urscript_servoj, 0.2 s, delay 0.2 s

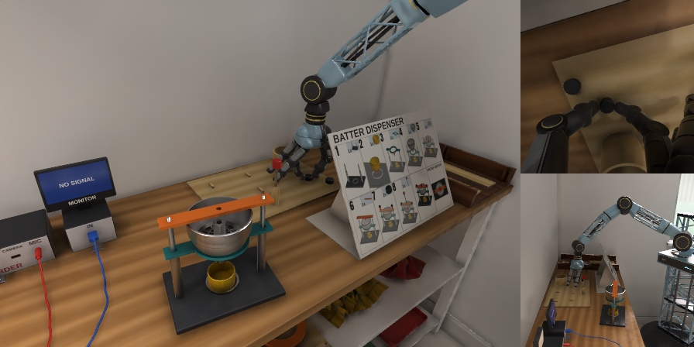R joints 58 61 28 84 -35 44 -56, 643 -502 37, 1 0 -100, 78 63 0, 24, tips 0 -25 176, 30 125 157, 0 22 179, -30 125 157. Torso joints 546. Camera 465 406 520, 32 -82 -47, -93 -37 2
servoj([1.0183, 1.0568, 0.4839, 1.4643, -0.6191, 0.7655, -0.9778])
rq_move(214)
set_thumb([0.000, -0.025, 0.176])
set_index([0.030, 0.125, 0.157])
set_middle([0.000, 0.022, 0.179])
set_ring([-0.030, 0.125, 0.157])
set_torso([0.546])

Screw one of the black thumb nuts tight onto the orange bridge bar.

servoj([1.0496, 0.9773, 0.5376, 1.4850, -0.6020, 0.8401, -1.0859])
rq_move(244)
set_thumb([0.000, -0.011, 0.171])
set_index([0.030, 0.113, 0.166])
set_middle([0.000, 0.002, 0.170])
set_ring([-0.030, 0.113, 0.166])
